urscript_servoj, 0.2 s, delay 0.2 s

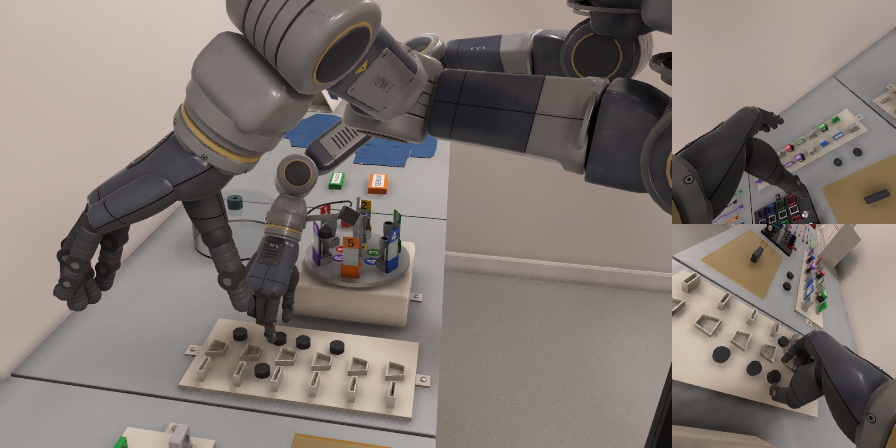R joints 26 76 -115 64 126 -38 -64, 527 -49 42, -1 0 -100, 17 99 0, 25, tips 15 19 124, 15 75 126, 6 44 74, -10 40 66, -22 39 60. L joints -22 91 67 101 -58 -102 -69, 498 344 359, 0 0 -100, -100 0 0, 96, tips 15 12 123, 21 -106 124, 4 -106 125, -13 -107 122, -28 -104 102. Torso joints 698. Base. Camera 302 710 612, 16 -88 -44, -98 -18 1
servoj([0.4491, 1.3255, -2.0094, 1.1103, 2.1957, -0.6577, -1.1244]) # right
rq_move(188) # right
set_thumb([0.015, 0.019, 0.124]) # right
set_index([0.015, 0.075, 0.126]) # right
set_middle([0.006, 0.044, 0.074]) # right
set_ring([-0.010, 0.040, 0.066]) # right
set_little([-0.022, 0.039, 0.060]) # right
servoj([-0.3805, 1.5829, 1.1670, 1.7586, -1.0106, -1.7824, -1.1976]) # left
rq_move(0) # left
set_thumb([0.015, 0.012, 0.123]) # left
set_index([0.021, -0.106, 0.124]) # left
set_middle([0.004, -0.106, 0.125]) # left
set_ring([-0.013, -0.107, 0.122]) # left
set_little([-0.028, -0.104, 0.102]) # left
set_torso([0.698])
set_base([0.000, 0.000, 0.0000])

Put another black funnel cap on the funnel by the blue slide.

servoj([0.4469, 1.3044, -2.0071, 1.0955, 2.1877, -0.6505, -1.1399]) # right
rq_move(199) # right
set_thumb([0.015, 0.023, 0.124]) # right
set_index([0.015, 0.070, 0.126]) # right
set_middle([0.006, 0.043, 0.074]) # right
set_ring([-0.010, 0.041, 0.066]) # right
set_little([-0.021, 0.039, 0.060]) # right
set_base([0.000, 0.000, 0.0002])
